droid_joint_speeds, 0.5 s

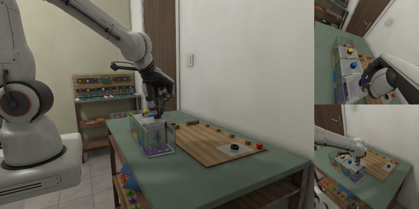R joints 9 -10 135 42 43 -102, 497 53 185, 9 -1 -100, 74 67 6, 11, tips 21 50 176, 35 84 178, 8 82 177, -14 61 79, -31 60 72. Torso joints 515. Base. Camera 229 -618 353, 37 91 -19, 92 -38 -4

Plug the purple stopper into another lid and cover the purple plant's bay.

[0.00, 0.00, 0.01, 0.00, 0.00, 0.00, 1.00, 0.000, 0.000, 0.000, 0.000, 0.000, 0.000, 0.000, 0.000, 0.000, 0.000, 0.000, 0.000, 0.000, 0.000, 0.000, 0.000, 0.000, 0.000, 0.000]
